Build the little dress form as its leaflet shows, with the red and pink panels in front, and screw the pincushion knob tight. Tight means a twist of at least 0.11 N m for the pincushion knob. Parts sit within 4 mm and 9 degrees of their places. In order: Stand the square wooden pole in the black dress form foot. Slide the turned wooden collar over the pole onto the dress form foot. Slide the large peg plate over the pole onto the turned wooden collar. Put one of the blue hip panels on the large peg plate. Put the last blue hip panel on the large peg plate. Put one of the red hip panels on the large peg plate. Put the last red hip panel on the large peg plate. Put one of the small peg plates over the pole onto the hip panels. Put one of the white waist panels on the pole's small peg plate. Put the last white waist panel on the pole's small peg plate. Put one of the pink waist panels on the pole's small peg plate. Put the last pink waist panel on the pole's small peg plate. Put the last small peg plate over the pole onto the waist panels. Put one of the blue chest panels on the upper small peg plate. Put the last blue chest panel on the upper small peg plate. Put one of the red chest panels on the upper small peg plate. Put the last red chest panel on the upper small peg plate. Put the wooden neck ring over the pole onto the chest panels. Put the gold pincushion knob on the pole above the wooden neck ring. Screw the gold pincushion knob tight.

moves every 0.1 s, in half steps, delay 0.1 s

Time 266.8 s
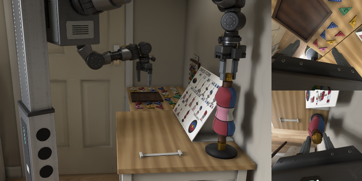C515 R591561523499600500589500546040e545471490 L515605685500600500553500415110e443565661

R500500500499408497500
R498500499498430499500
R498500499500460500500
hold
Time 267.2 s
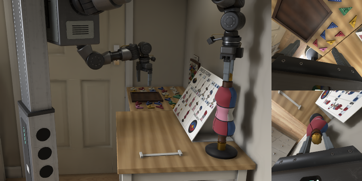C515 R592561523500600500549500587040e545470490 L515605685500600500553500415110e443565661

hold
hold
R499498502500500500487
hold
hold
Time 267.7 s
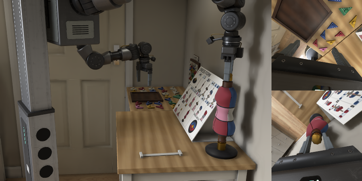C515 R592560523500600501546500589032e545470490 L515605685500600500553500415110e443565661

R500500500
hold
R500500500500500500496
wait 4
R500502500
hold
hold
R500502500500524500500
R500502500500552500500
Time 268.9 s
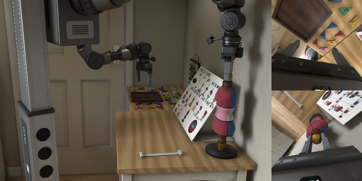C515 R592560523500600500547500588030e545470490 L515605685500600500553500415110e443565661

R500502500500580500500
R500502500500598500500
R500502500500610500500e501510498
R500502500499614502500
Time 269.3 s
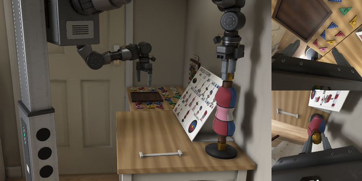C515 R592561523500600500588499548030e545472489 L515605685500600500553500415110e443565661

R500502500499612502500
R498502499500612500500
R498502499502612501500e498508495
R498502499502610501500
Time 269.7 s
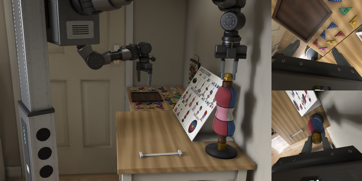C515 R592561523501600500596499473030e545474489 L515605685500600500553500415110e443565661

R500502500501612503500
R500502500501610503500
R500502500501612503500e501496503
R498502499500610500500
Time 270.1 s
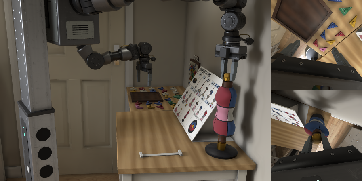C515 R592561523500600500541500409030e545476489 L515605685500600500553500415110e443565661

R497502501500612500500
R498502499502606501500e499504497
R500502500502592501500
R500502500502570501500
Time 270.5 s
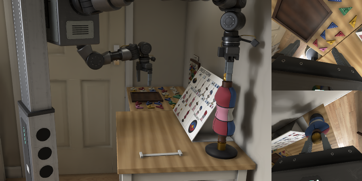C515 R592561523500600500476500403030e545476488 L515605685500600500553500415110e443565661

R499502502500540500500
hold
hold
hold
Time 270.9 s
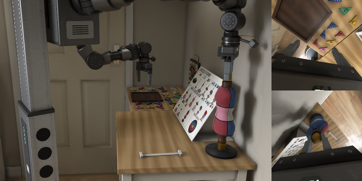C515 R592561523500600500453500412030e545476488 L515605685500600500553500415110e443565661

R500502500502500501515
R500502500502500501510
hold
hold
hold
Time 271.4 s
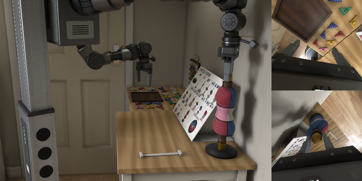C515 R592561523500600500453500412040e545476488 L515605685500600500553500415110e443565661

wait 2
R500500500500476500500
R500500500500450500500
R500500500500420500500
R499498502498402499500
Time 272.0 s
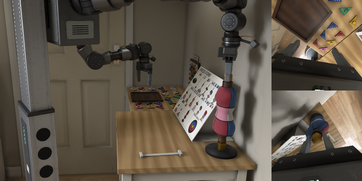C515 R592561523500600501468501405040e545476488 L515605685500600500553500415110e443565661

R499498502498392499500e499486502
R499498502500390500500
R500500500500390500500
R500500500500390500500
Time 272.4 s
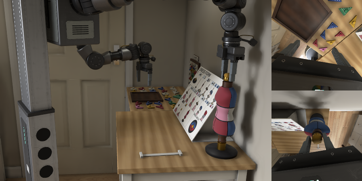C515 R592561523500600500539500408040e545474489 L515605685500600500553500415110e443565661

R500500500500390500500e499488502
R500500500500390500500
R498500499500388500500
R498500499500388500500e497484501
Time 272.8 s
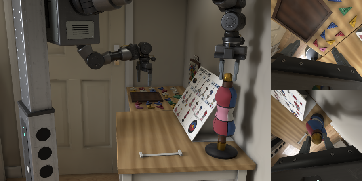C515 R592561523500600500592500461040e545473489 L515605685500600500553500415110e443565661

R500498500501390498500
R500498500501390498500e501496503
R500500500500388500500
R500500500498392499500
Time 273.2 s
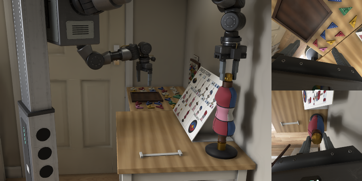C515 R592561523500600501589500545040e545471490 L515605685500600500553500415110e443565661

R500500500500408500500
R499498502500430500500e498506495
R500500500500462500500
hold
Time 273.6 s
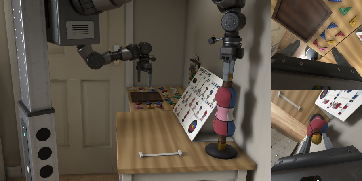C515 R592561523500600500552500585040e545471490 L515605685500600500553500415110e443565661

R500500500500498500500
hold
hold
R499498502500500500487
hold
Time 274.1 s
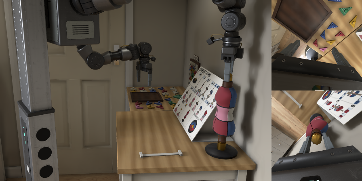C515 R592561523500600500547500588040e545471490 L515605685500600500553500415110e443565661

R500500500
hold
hold
R500500500501500498495
hold
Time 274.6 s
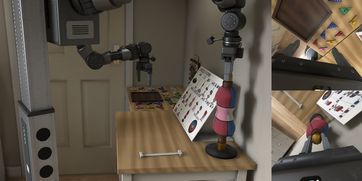C515 R592561523500600500547500588030e545471490 L515605685500600500553500415110e443565661

R500500500
R500500500500500500500
hold
hold
R500500500500524500500
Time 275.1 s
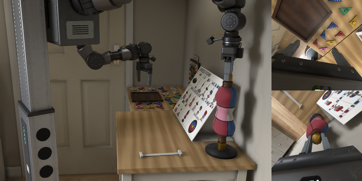C515 R592561523500600500547500588030e545471490 L515605685500600500553500415110e443565661

R500500500500550500500
R500500500500580500500
R500500500500598500500
R500500500500610500500
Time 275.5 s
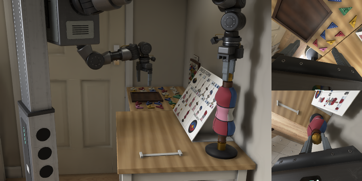C515 R592561523500600500578500563030e545472489 L515605685500600500553500415110e443565661

R500500500500610500500e499504497
R499500502500612500500
R499500502500612500500
R498500499500612500500
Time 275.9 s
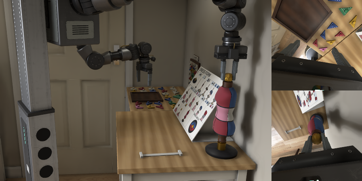C515 R592561523500600500598500481030e545475489 L515605685500600500553500415110e443565661

R498500499500610500500e499504497
R500500500502610501500e501496503
R499500502502610501500
R499500502499612502500
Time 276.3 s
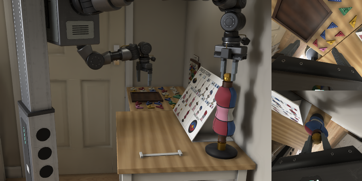C515 R592561523501600500557500418030e545475489 L515605685500600500553500415110e443565661

R497500501502612501500e500500500
R498500499502612501500
R498500499502608501500e501496503
R499500502502592501500
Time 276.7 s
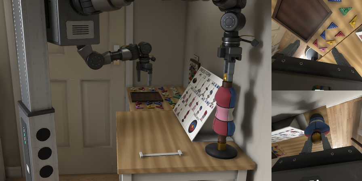C515 R592561523500600500493500400030e545476488 L515605685500600500553500415110e443565661

R499500502502570501500
R499500502502540501500
hold
hold
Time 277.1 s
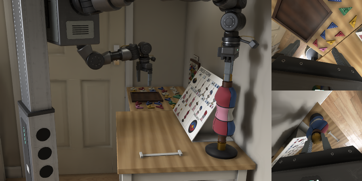C515 R592561523500600500452500412030e545476488 L515605685500600500553500415110e443565661

hold
R499500502500500500514
R500500500500500500510
R500500500
hold
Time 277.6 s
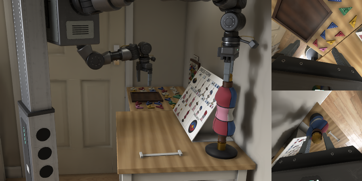C515 R592561523500600500452500412043e545476489 L515605685500600500553500415110e443565661

hold
hold
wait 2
R500500500500476500500
R500500500500448500500
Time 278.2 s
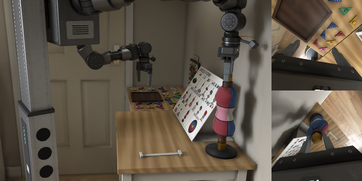C515 R592561523500600500452500412040e545476489 L515605685500600500553500415110e443565661

R499500502500420500500
R499498502500402500500e499488502
R500498500500392500500
R500498500500390500500
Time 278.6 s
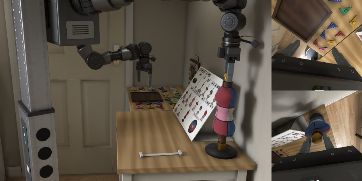C515 R592561523500600500500500400040e545475489 L515605685500600500553500415110e443565661

R498500499500388500500
R498500499500388500500e499486502
R500500500500388500500
R500500500501390498500
